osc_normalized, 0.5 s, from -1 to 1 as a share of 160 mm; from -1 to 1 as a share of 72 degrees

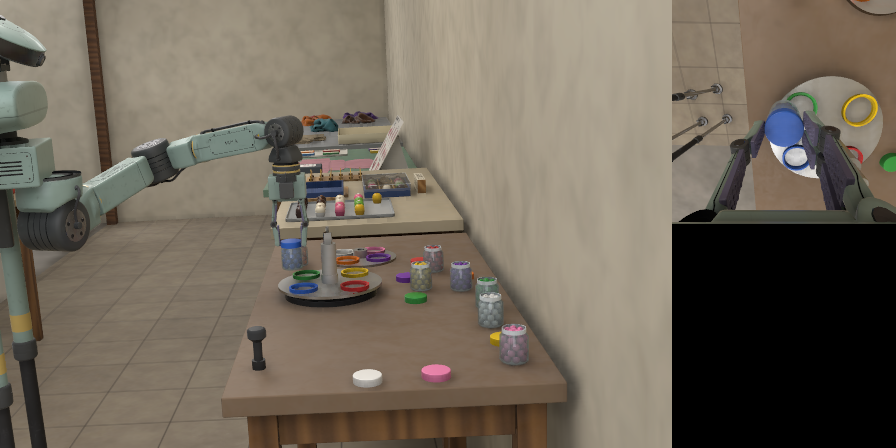R 729 96 124, 0 1 -100, 99 -17 0, 47. Base. Camera 533 -1812 539, 15 97 -20, 98 -17 -5

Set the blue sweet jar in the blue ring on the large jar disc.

[0.053, -0.597, -0.044, 0.000, 0.000, 0.000, 0.37, 0.000, 0.000, 0.000]
